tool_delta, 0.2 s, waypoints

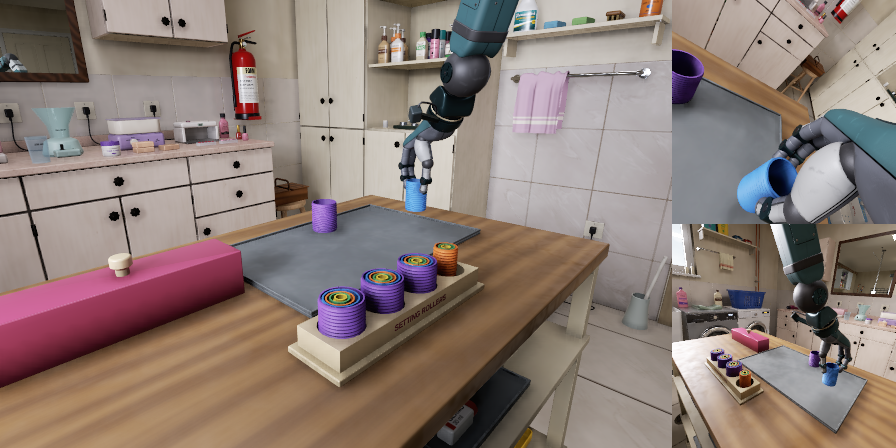R 161 172 797, 0 100 1, -31 -1 95, 37, tips 15 20 124, 24 73 125, 6 72 125. Camera 274, -1 30 95, 100 2 0

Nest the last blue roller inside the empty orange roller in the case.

R510474466501500498485t501507498i499496499m500496499
